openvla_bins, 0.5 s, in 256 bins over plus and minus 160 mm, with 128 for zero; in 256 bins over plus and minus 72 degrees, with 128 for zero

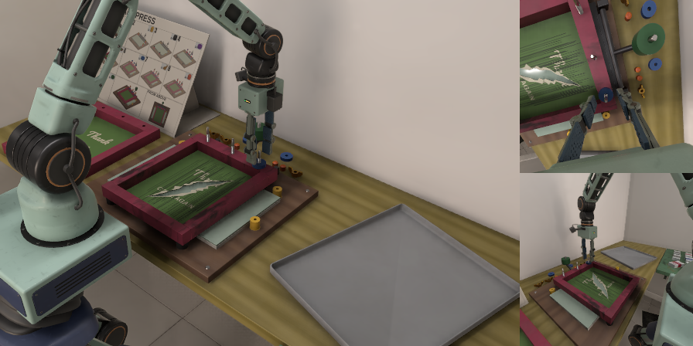R -1 -55 1342, -2 82 57, 64 -43 64, 47. Base. Camera 1621, 3 -83 -56

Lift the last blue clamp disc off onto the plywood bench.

127 139 135 128 127 128 43 128 128 128
